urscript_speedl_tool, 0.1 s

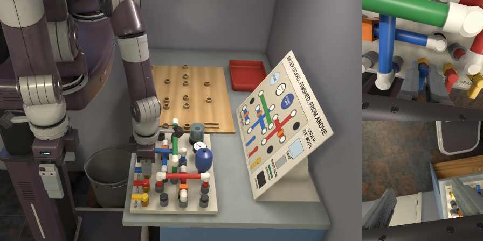R -233 581 522, 0 100 0, -1 0 100, 94. L -71 775 724, -1 100 2, 3 2 -100, 17. Base. Camera 828, 2 63 77, 100 -4 0

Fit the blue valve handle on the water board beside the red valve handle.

speedl(in_tool([0.000, 0.000, 0.000, 0.00, 0.00, 0.00]), a=5) # right
rq_move(0) # right
speedl(in_tool([-0.003, 0.001, 0.012, 0.00, 0.00, 0.00]), a=5) # left
rq_move(254) # left
set_base([0.000, 0.000, 0.00])
